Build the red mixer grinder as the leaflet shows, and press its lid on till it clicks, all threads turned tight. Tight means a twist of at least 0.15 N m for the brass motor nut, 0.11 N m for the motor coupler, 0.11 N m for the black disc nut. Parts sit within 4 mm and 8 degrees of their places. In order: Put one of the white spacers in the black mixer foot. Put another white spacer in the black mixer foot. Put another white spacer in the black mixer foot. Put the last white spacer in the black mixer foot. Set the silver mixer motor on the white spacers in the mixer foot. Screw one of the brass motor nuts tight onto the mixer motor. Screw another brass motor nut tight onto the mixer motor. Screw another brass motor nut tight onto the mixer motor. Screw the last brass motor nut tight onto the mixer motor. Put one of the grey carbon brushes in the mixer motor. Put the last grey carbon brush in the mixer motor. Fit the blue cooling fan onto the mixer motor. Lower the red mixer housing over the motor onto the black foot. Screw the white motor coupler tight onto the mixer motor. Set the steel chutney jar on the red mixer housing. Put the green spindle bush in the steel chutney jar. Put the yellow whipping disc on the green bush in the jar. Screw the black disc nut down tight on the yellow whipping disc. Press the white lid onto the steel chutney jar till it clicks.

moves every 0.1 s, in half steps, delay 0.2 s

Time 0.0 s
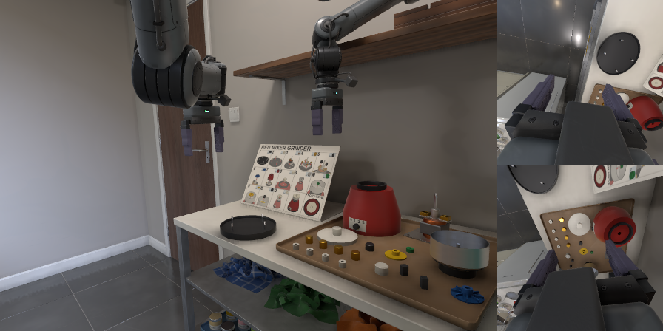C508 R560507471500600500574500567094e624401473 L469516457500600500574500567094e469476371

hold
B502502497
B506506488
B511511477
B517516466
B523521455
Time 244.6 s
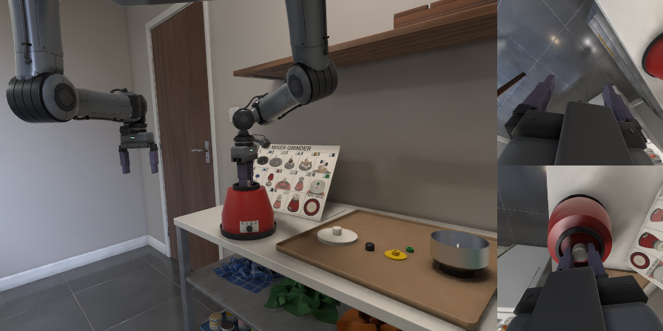C508 R497548490500600500559500581029e539473427 L409533489500600500598500480094e399479400

R500504502500616500500
R500504502500616500500
R500504502500616502500
R500504502500616502500
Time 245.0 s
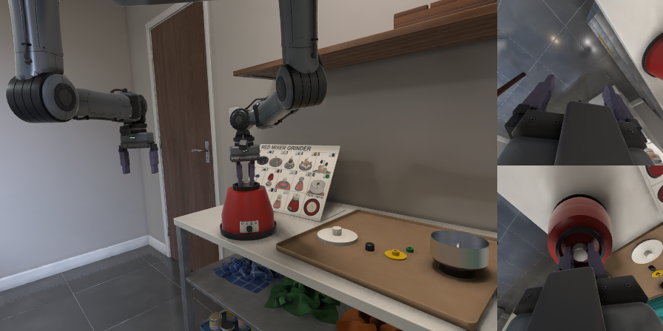C508 R497548490500600500600500506029e530477416 L409533489500600500598500480094e399479400

R500504502500616500500
R500504502502616500500
R500504502502616500500
R500504502502618500500
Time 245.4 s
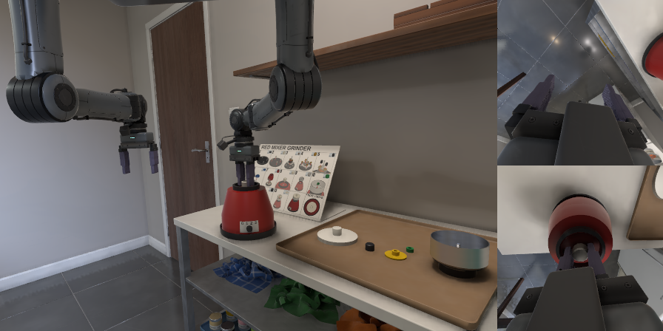C508 R496548490500600500569500428029e526479409 L409533489500600500598500480094e399479400

R500504502502618502500
R500504502502616502500
R500502502500616500500
R500502502500616500500
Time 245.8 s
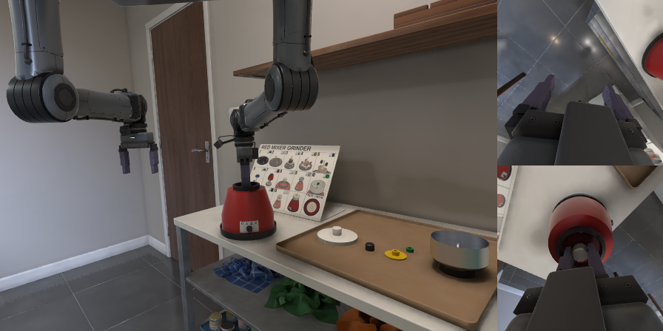C508 R496548490500600500479500402029e522479405 L409533489500600500598500480094e399479400

R500502502502616500500e490500501
R502502502502616500500
R502502502500614500500
R502500502500606500511
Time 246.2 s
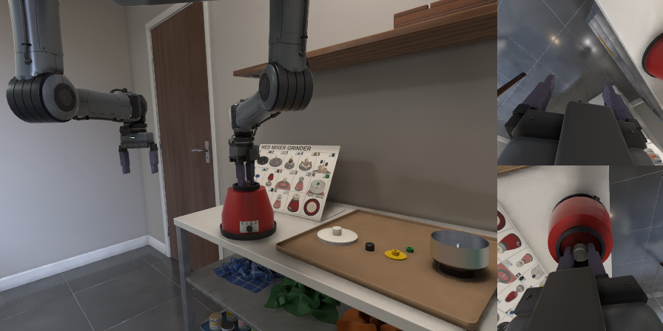C508 R496548491500600500417500444029e520479405 L409533489500600500598500480094e399479400

R500500502502568500500e476496511
R500500502500528498500
hold
hold
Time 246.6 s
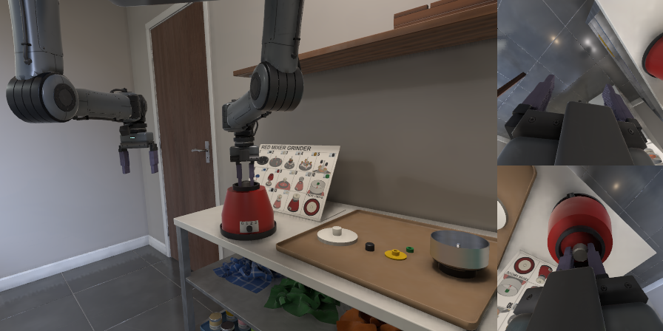C508 R496548491500600500400500503031e516478407 L409533489500600500598500480094e399479400

hold
hold
hold
R500500500500454500500e501500494
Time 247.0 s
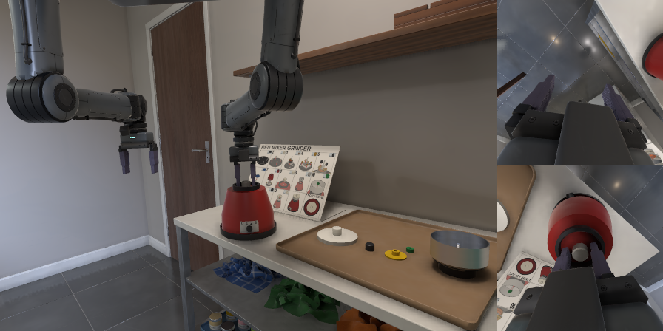C508 R496548491501600500400501504040e516478408 L409533489500600500598500480094e399479400

R500500500500406502500
R502500500500390500500
R502500500500390500500
R500502498500392500500
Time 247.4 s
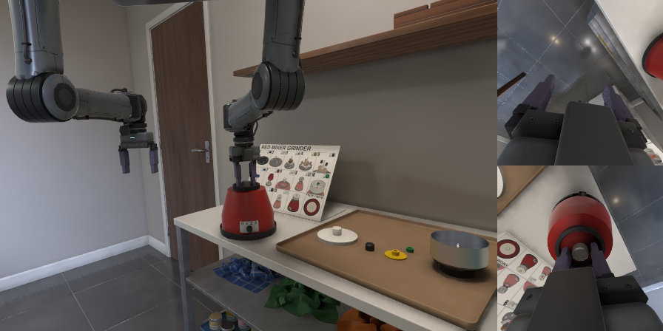C508 R497548491500600500409500460040e517478407 L409533489500600500598500480094e399479400

R498500498500392502500
R500500500500390502500
R502500500500390500500
R500500500500392500500
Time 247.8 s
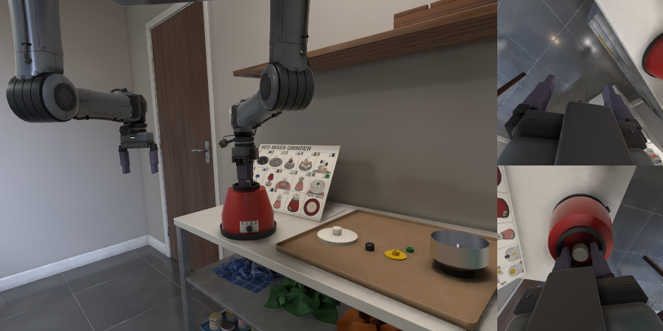C508 R497548491500600500479500402040e522479405 L409533489500600500598500480094e399479400

R500500500500392502500
R500500502500392502500
R500500500500392500500
R500500500500390500500
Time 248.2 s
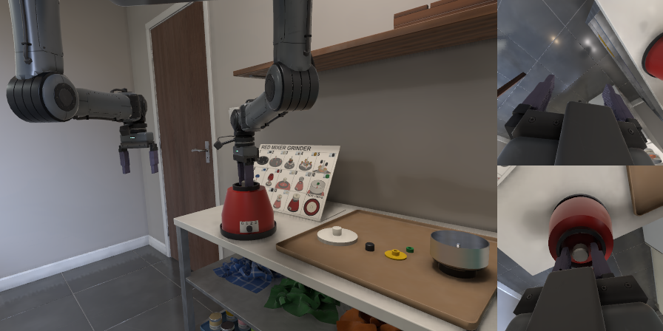C508 R497548491500600500550500413040e524479405 L409533489500600500598500480094e399479400

R500500500500390500500e515498526
R500500500500392500500
R500500502498392500500
R498500500498390500500
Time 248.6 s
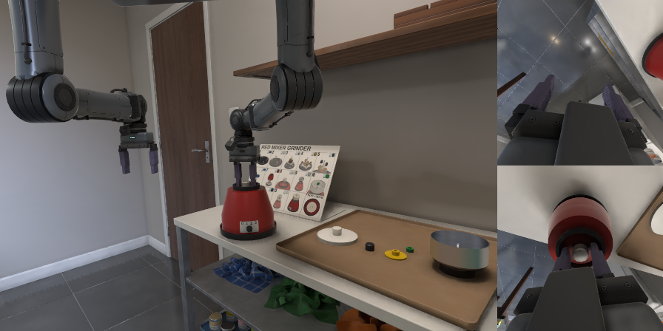C508 R497548491500600501598500479040e527478409 L409533489500600500598500480094e399479400

R498500500500390500500
R500500500500392500500
R502500500498392500500
R500500502498392500500
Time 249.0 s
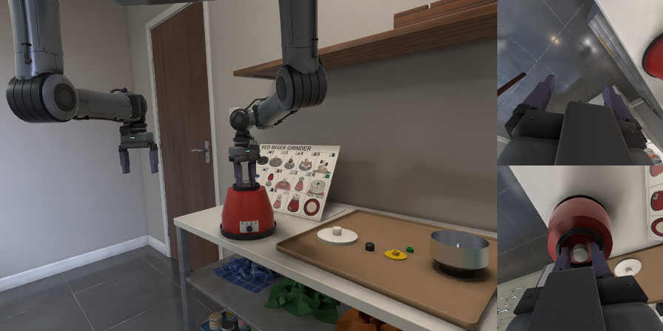C508 R497548491500600501581499559040e530477416 L409533489500600500598500480094e399479400

R500500500500392500500
R500500500500392500500
R500500500498392500500
R500500500498390500500
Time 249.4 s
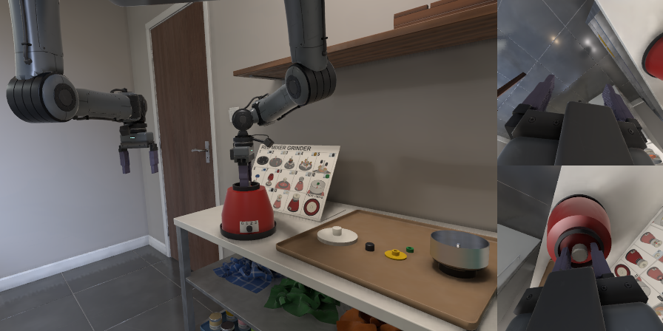C508 R497548491500600501511499599040e538474425 L409533489500600500598500480094e399479400

R500500500498390502500e539468545
R500500498500392502500
R500500500500392500500
R498500500500390500500
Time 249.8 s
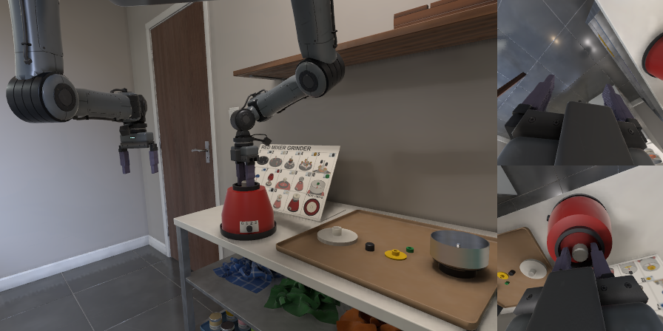C508 R497548491500600500426500567040e548466438 L409533490500600500598500480094e399479400

R500500502500390500500
R500500500500392500500
R500500500498398500500
R500498500500436500500
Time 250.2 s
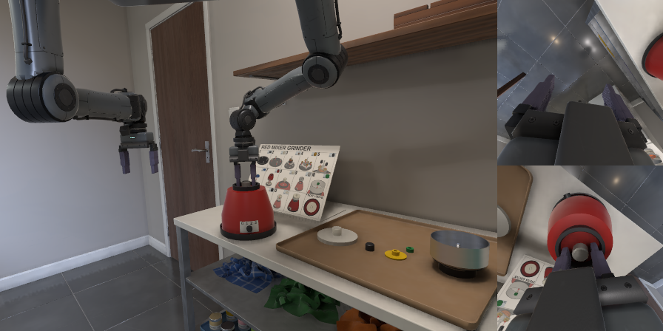C508 R497548491501600500400501501040e551461443 L409533489500600500598500480094e399479400

R500498500500478502500
hold
hold
hold
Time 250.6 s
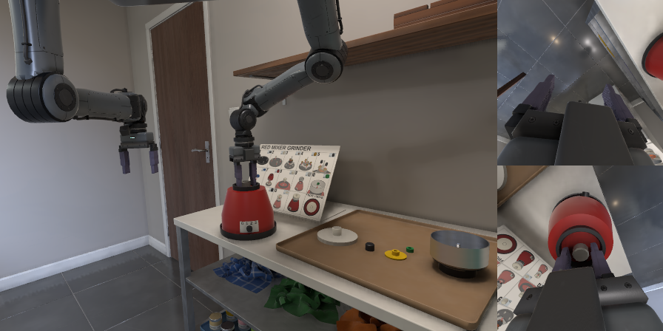C508 R497548490500600500407500462040e553458447 L409533489500600500598500480094e399479400

R500500498500502500485
hold
hold
hold
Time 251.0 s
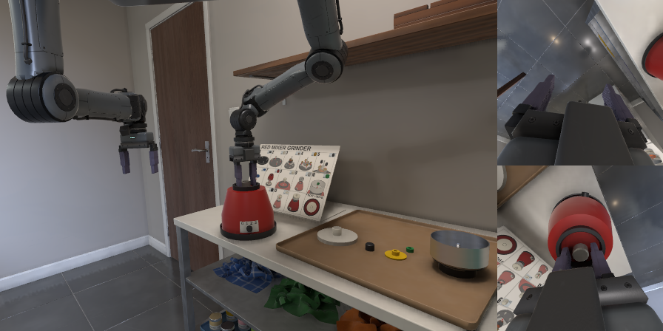C508 R497548490500600500407500463040e553458447 L409533489500600500598500480094e399479400

hold
hold
R500502500500508500500
R500502500500548500495e490516485
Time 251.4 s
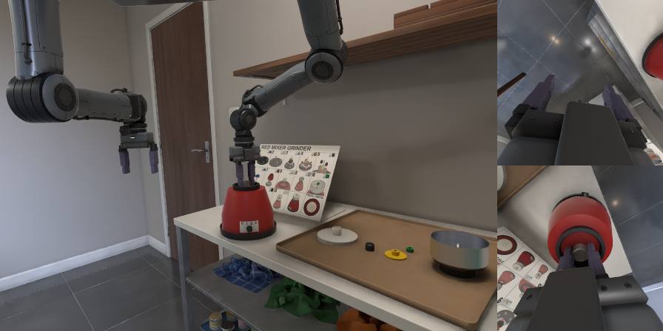C508 R497548490500600500407500463029e553458447 L409533489500600500598500480094e399479400

R500502500500592500500
R500502500500612500500
R500502500500616500500
R500502500500618500500
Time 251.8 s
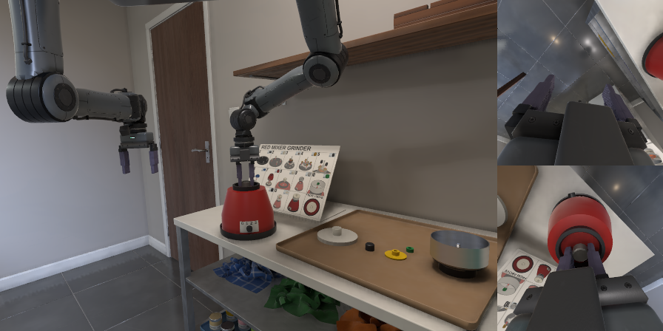C508 R497548490500600500400500509029e552461444 L409533489500600500598500480094e399479400

R500502500500618500500e472530464
R500502500500616500500
R500502500500616500500
R500502500500618500500
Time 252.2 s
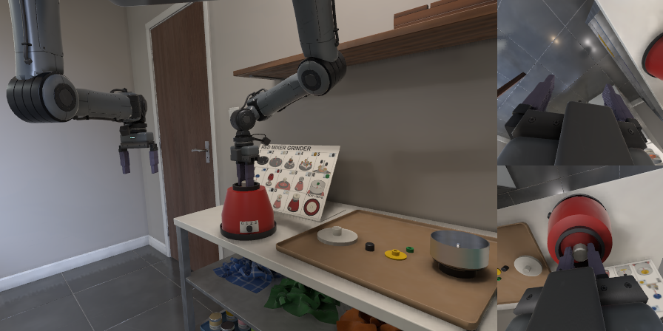C508 R496548490500600500443500582029e547466437 L409533489500600500598500480094e399479400

R500502500500618500500e459528454
R500502500500618500500
R500502500500618500500
R500502500500618502500
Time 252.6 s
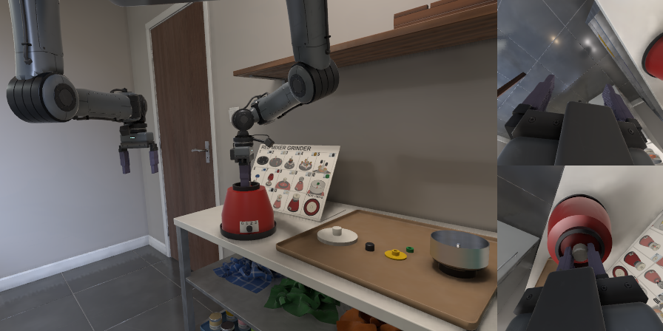C508 R496548490500600500538500593029e538474425 L409533489500600500598500480094e399479400

R500502500500616502500
R500502500500616500500
R500502500500618500500
R500502500500618502500
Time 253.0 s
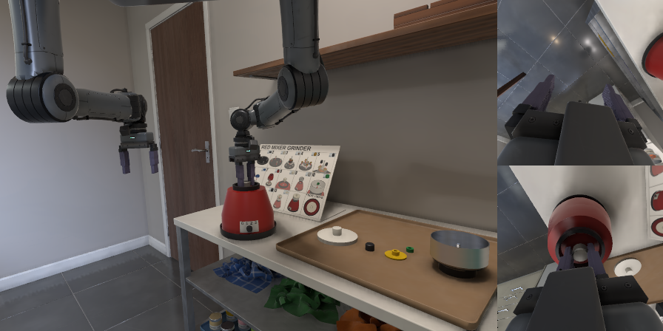C508 R496548491500600500591500541029e532477417 L409533489500600500598500480094e399479400

R500502500500618502500
R500502500500618500500
R500502500500616500500
R500502500500616502500
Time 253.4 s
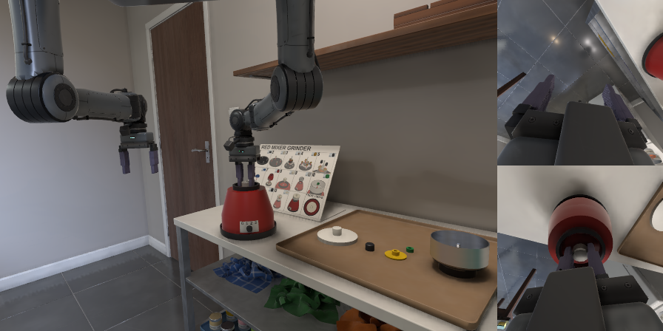C508 R497548491500600500589500455029e527478409 L409533489500600500598500480094e399479400

R500502500500618502500
R500502500500618500500
R500502500500616500500
R500502500502616500500
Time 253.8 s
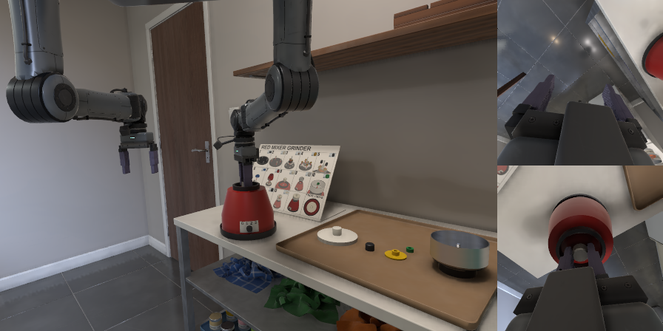C508 R497548490500600500522500402029e524479405 L409533489500600500598500480094e399479400

R500502500502618500500
R500502500500618500500e486498502
R500502500500618500500
R500502500500616500500
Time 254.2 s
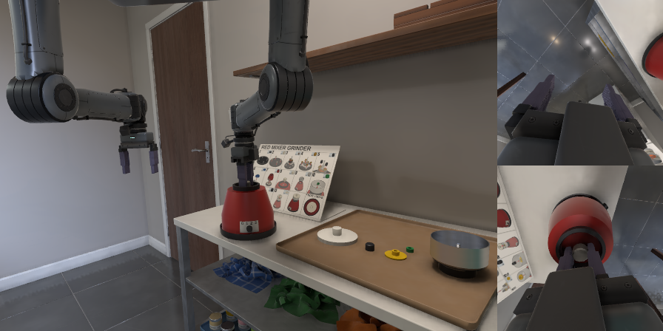C508 R497548490500600500439500421029e520479405 L409533489500600500598500480094e399479400

R500502500500608500511
R500502500500568500500
hold
R500502500500504500500
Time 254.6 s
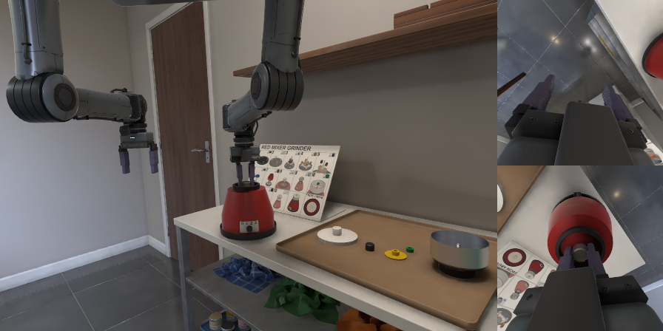C508 R497548490500600500401500489029e516478407 L409533489500600500598500480094e399479400

hold
hold
hold
hold
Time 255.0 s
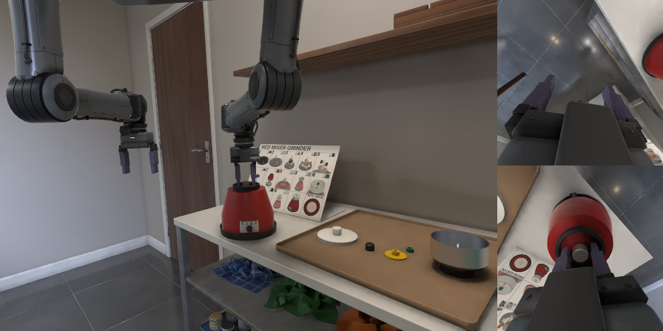C508 R497549490500600500400500494040e515478407 L409533489500600500598500480094e399479400

R500500502500450500500
R500500502500402500500
R502500498500386500500
R500500498500386500500
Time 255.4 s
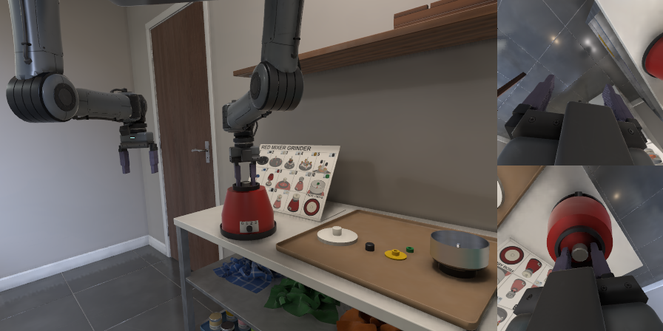C508 R496549491500600500405500469040e516478407 L409533489500600500598500480094e399479400

R500500500500384500500
R500500502500386502500
R500500500500386502500
R498500498500386502500
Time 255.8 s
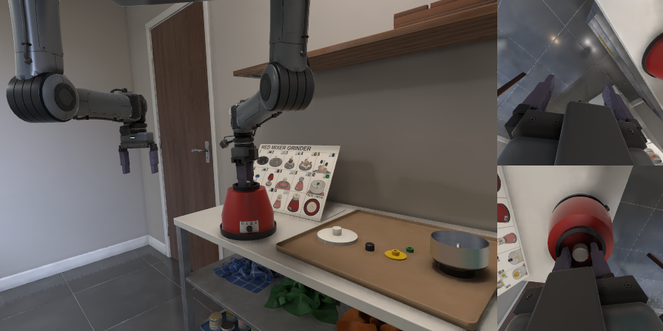C508 R496548491501600500464500407040e521479405 L409533489500600500598500480094e399479400

R500500500500386500500
R500500502500384500500
R500500500500384500500
R500500500500386502500
